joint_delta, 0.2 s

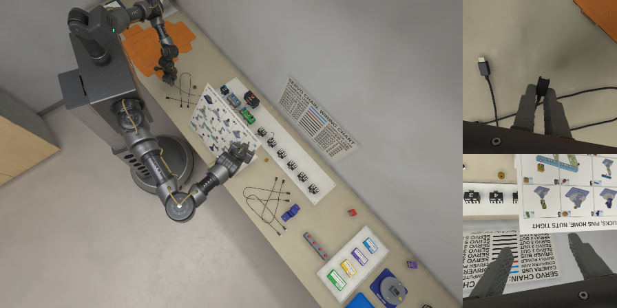R joints 89 86 -91 115 -48 3 -95, 497 -451 1183, 53 36 -77, -57 82 0, 72. L joints 63 40 -123 111 -47 -36 -77, 311 280 842, 0 0 -100, 77 64 0, 12. Torso joints 929. Base. Camera 202 -771 2284, 18 27 -94, 91 -40 6

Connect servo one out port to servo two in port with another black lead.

R500500500499500501500500 L526510492481508537383488 B500500500
